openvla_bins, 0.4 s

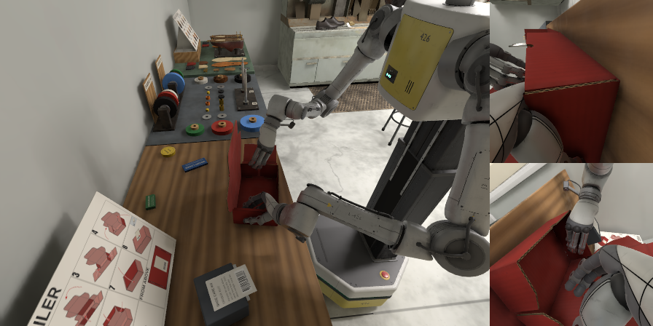R 47 -8 949, -46 68 57, -8 61 -79, 51, tips 13 16 134, 25 83 135, 7 84 135, -11 84 131. L 11 179 833, -80 39 45, -11 65 -75, 6, tips 14 -24 133, 24 -45 133, 7 -47 133, -11 -52 131. Base. Camera 715, -2 -76 -65

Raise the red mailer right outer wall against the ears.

135 95 126 108 155 90 206 126 117 128 128 139 128 128 139 128 128 139 128 128 128 128 128 128 128 1 128 128 128 128 128 128 128 128 128 128 128 128 128 128 128
